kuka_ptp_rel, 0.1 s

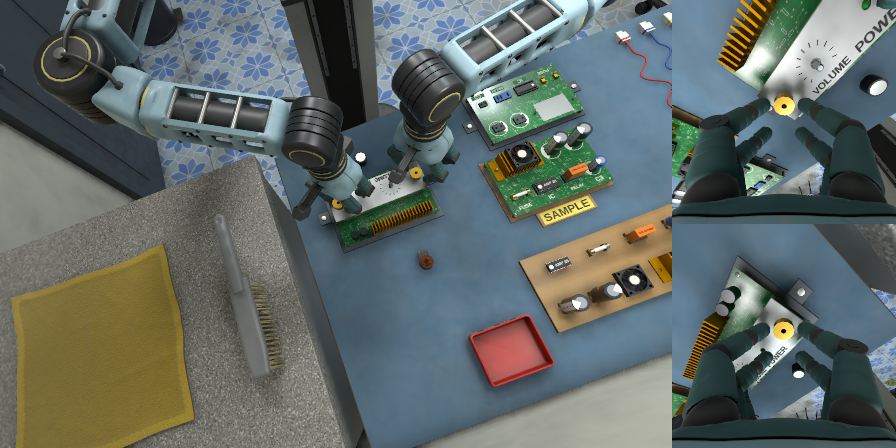R joints 84 29 -94 96 -92 82 22, 453 -62 55, -6 6 -100, -70 -71 0, 28, tips 18 -22 131, 19 22 131, -19 21 131, -19 -21 131. L joints 74 30 -83 102 -102 96 -64, 431 85 55, -6 5 -100, -70 -71 0, 27, tips 19 22 131, 19 -22 131, -19 -22 131, -19 21 131. Torso joints 712. Base. Camera 731 -40 660, -35 -7 -93, 19 97 -14

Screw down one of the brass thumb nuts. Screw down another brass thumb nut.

R: PTP_REL {A1 0.21, A2 -0.03, A3 -0.32, A4 -0.09, A5 0.03, A6 0.73, A7 -12.42}
R: GRIP(27.9)
L: PTP_REL {A1 -1.27, A2 -0.55, A3 1.30, A4 -0.38, A5 -0.48, A6 0.51, A7 12.06}
L: GRIP(27.6)
